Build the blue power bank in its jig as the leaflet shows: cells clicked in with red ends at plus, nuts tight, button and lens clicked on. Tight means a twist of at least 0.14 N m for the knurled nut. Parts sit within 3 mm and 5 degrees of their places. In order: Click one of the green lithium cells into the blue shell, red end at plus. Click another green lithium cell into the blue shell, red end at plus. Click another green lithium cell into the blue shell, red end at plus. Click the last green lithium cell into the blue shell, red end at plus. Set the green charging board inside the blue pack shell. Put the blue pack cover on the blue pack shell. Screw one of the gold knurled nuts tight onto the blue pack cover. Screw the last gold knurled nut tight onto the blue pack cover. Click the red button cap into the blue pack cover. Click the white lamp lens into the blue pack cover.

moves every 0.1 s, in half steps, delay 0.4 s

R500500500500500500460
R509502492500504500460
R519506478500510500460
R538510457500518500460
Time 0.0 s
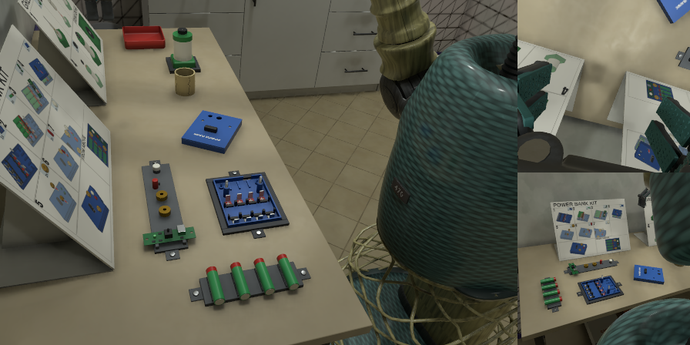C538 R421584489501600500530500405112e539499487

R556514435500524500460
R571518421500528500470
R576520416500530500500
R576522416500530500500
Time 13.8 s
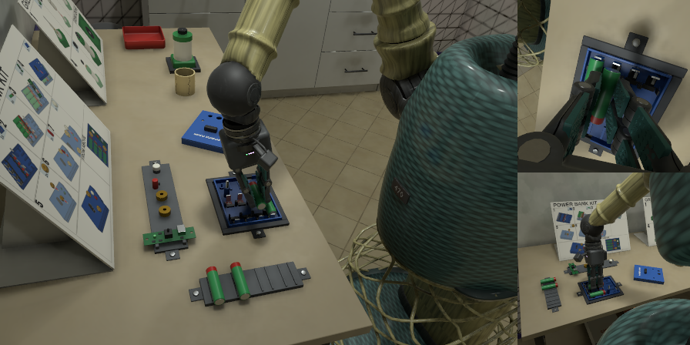C538 R512637412524597508408525471017e541498483

hold
hold
R501500498500500500510
hold
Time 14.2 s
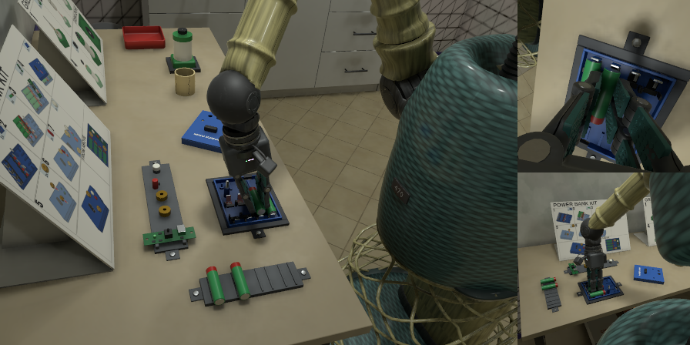C538 R512640412524597508408525471017e540499481

R500500500
hold
R500492500
R500476500
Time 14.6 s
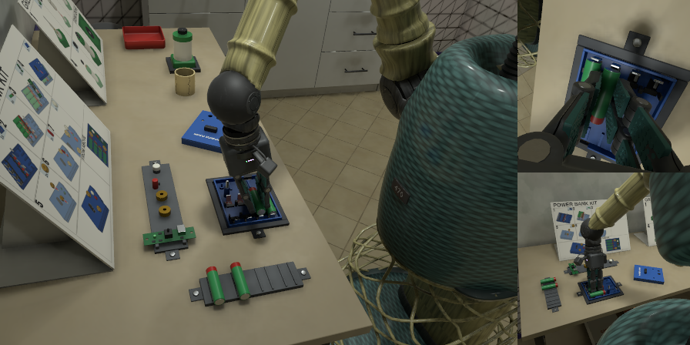C538 R512640412524597508408525470022e540499481

R506470502
R517478505
R521492506e511492514
R517502505
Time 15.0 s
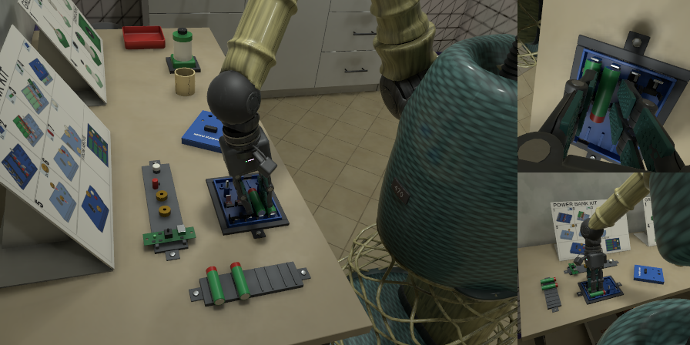C538 R512639412524597508408525470027e541498482

R510508503
R506514500
R502518499
R502524501
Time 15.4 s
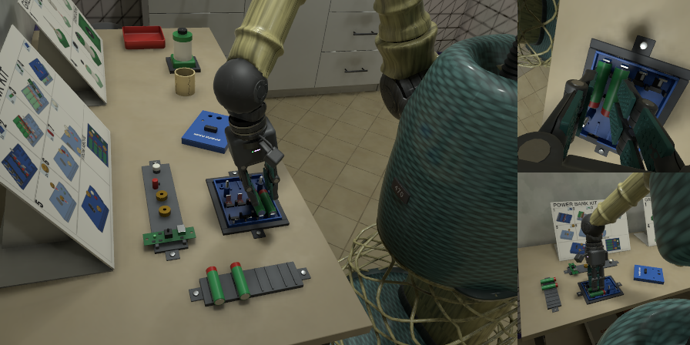C538 R515635413524597507408525470027e544496484

R502522501
hold
hold
R506494502
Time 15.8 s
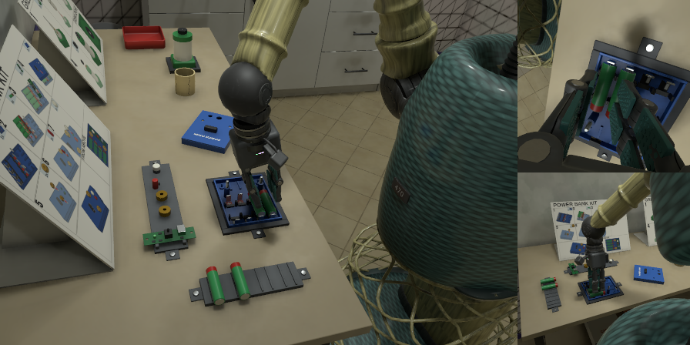C538 R516637413523597507408524470027e544497483

R504476499
R499468487498500499500e511494514
R496474472497500503500e511494497
R489484443498500508500e510496465
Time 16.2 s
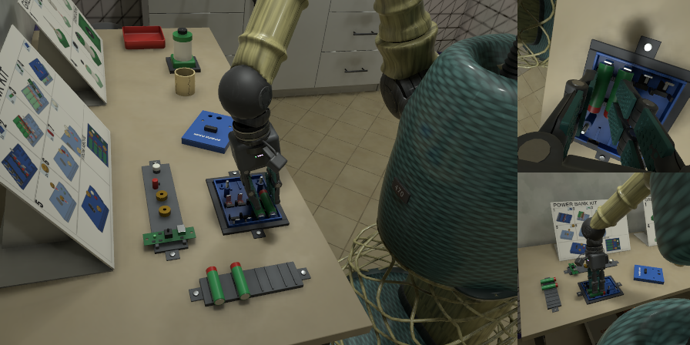C538 R515638413522597507407524471027e544497482

R485488416497500512500e509500440
R483494401496500513500e507504427
R481498401496502513500e506508423
R481502399494500513500
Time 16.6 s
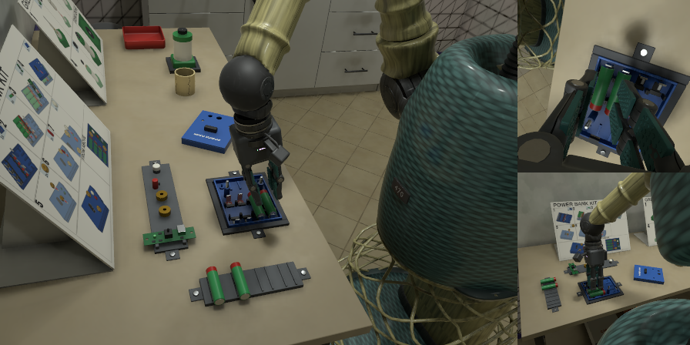C538 R515633410522597506407523470027e546495484

R481506399494500513500
R481510401494500513500
R482514410496500513500e505520424
R488518434495500511500e503518445
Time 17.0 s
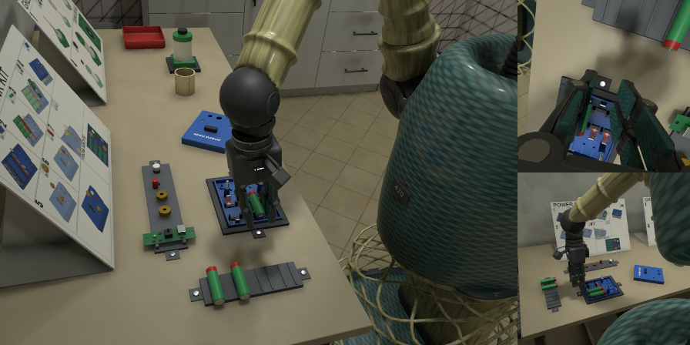C538 R512632391513599504406514470027e548496469

R493518460496500507500e504512464
R497510482
hold
hold
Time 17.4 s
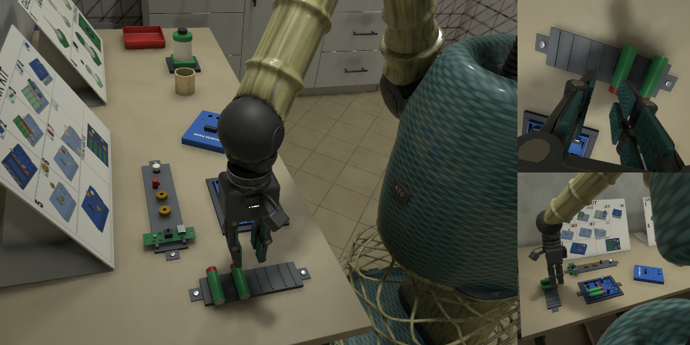C538 R508634370504600502405505470027e550500451

R499500502
R500504500
R500518500
R500530500
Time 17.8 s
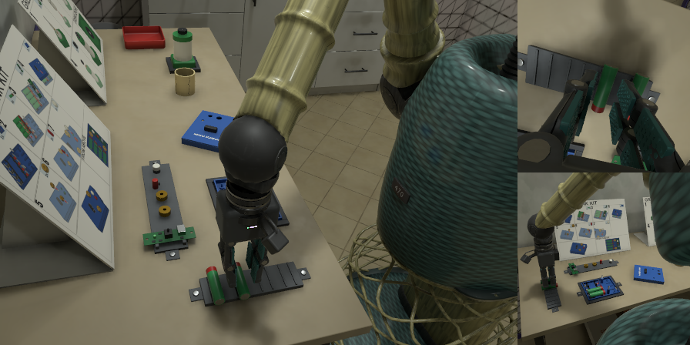C538 R507636365501600500405501470027e550502446

R498530499
R498520499
R499510502
hold
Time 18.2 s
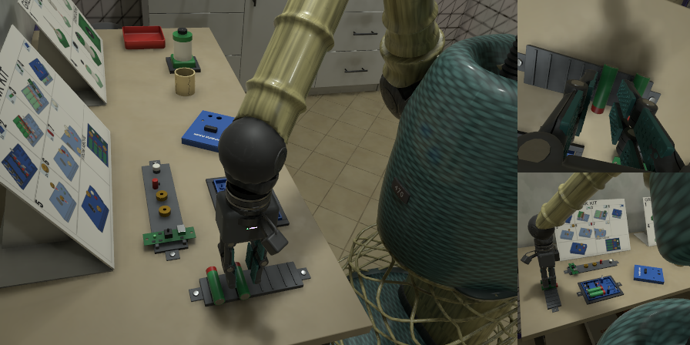C538 R507638365501600500405501470027e550502446

hold
hold
R501498498499500502473
hold
